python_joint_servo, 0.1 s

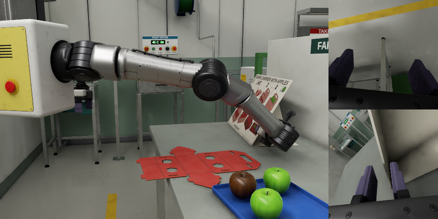R joints 62 80 -126 43 56 75 -100, 402 -767 922, 93 34 -13, 23 -82 -52, 26. L joints 67 28 -69 93 70 -100 -27, 549 117 952, 0 0 -100, 100 5 0, 94. Torso joints 343. Base. Camera -738 -710 1209, 94 28 -18, 29 -96 -2
right.servo_j([1.088, 1.391, -2.197, 0.746, 0.983, 1.310, -1.741])
right.gripper.move(0.026)
left.servo_j([1.173, 0.485, -1.209, 1.631, 1.225, -1.744, -0.467])
left.gripper.move(0.094)
torso.move(0.343)
base.move(0.000, 0.000, 0.000)

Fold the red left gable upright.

right.servo_j([1.225, 1.582, -2.153, 1.039, 0.844, 1.094, -1.714])
